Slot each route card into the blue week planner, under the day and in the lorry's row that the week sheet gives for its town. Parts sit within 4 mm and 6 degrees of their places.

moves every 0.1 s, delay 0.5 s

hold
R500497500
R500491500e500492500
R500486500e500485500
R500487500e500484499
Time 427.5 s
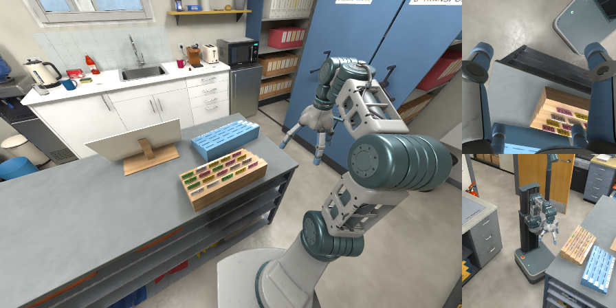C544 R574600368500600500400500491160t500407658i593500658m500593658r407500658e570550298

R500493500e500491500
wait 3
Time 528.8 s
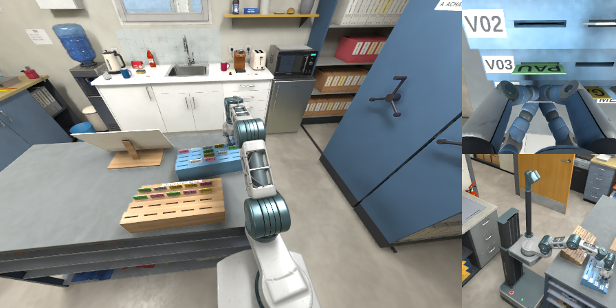C544 R501656436498600509416494553003t500490657i511500657m500511657r489500657e516581359

Ri487498493m501486492r515498492
Rt500506497i493499497m501493496r508499496
R500499500t500499500i500500499m500499500r500500499
Rt500498500i502500500m500502500r498500500
R500499500t500496500i504500500m500504500r496500500
R500495500t500492500i508500500m500508500r492500500
R500488500t500491500i509500500m500509500r492500500
R498478498t500494500i505500500m500505500r495500500
R495467494t500499500m500501500r499500500
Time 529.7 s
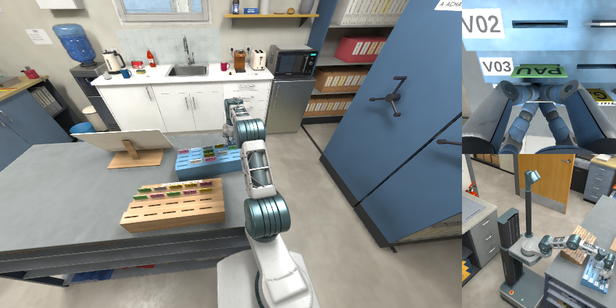C544 R501656436498600510416494553005t500488658i512500657m500512658r487500658e516581359

R486463487499501500500i499500500
R475466477
R466476469499501500500
R461485463499501500500e477478472
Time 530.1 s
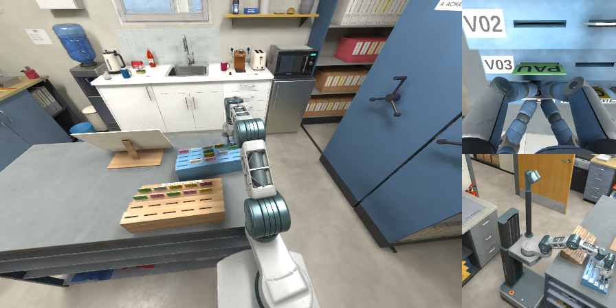C544 R501653435498600510416493553021t500480658i520500657m500520658r480500658e516580358

R460492462498501500500
R458496461498501500500
R459498461498501499500
R459498462498501499500
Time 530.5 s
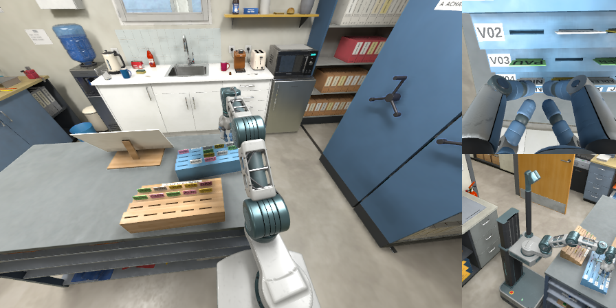C544 R493639429498600509416493554021t500480658i520500657m500520658r480500658e511572351

R458498462498501500500
R459498462498502500500
R460498461
R459498461498501500500
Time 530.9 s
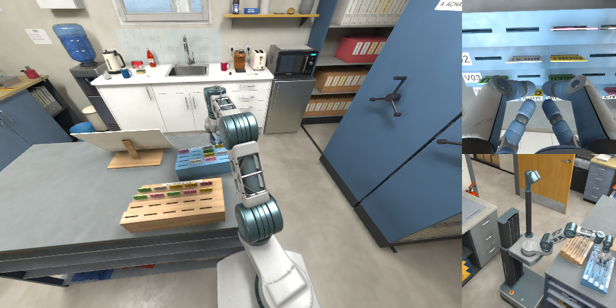C544 R476636413498600508417494556021t500480658i520500657m500520658r480500658e502565339

R459498462
R459498462498501500500
R458498461
R458498461499501500500
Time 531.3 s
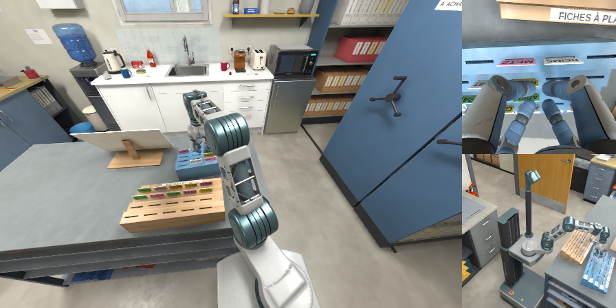C544 R459635397499600506418496557021t500480658i520500657m500520658r480500658e494561330

R459498462499501500500
R459498462498501500500
R459498462498501500500
R459498462499501500500
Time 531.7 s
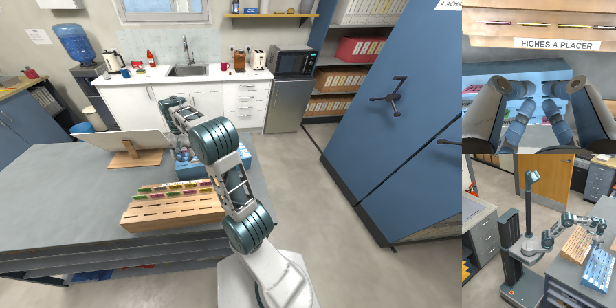C544 R442634380499600503419497559021t500480658i520500657m500520658r480500658e487560322

R459500462499501500500
R459505462499501500500
R464513466
R471522473
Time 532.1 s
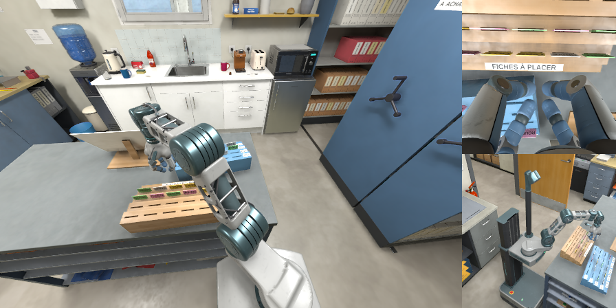C544 R424633364500600502420499560021t500480658i520500657m500520658r480500658e478562315

R481525482
R491522491
R498515498
hold
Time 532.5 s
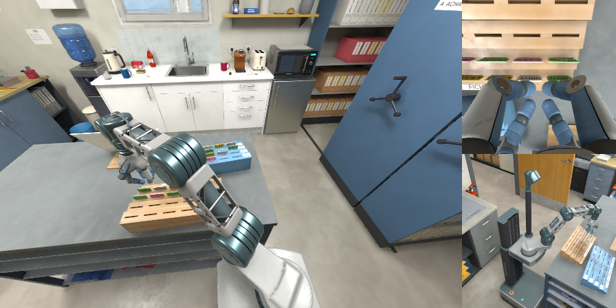C544 R407634348500600501421500561021t500480658i520500657m500520658r480500658e467566310

hold
hold
hold
hold
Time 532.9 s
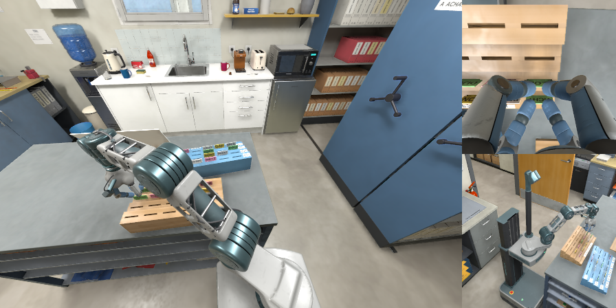C544 R400644342501600500421500561021t500480658i520500657m500520658r480500658e463568308

R500505500
R500510500
R500514501
R500514501t500505500i495500500m500495500r505500500
R501512500
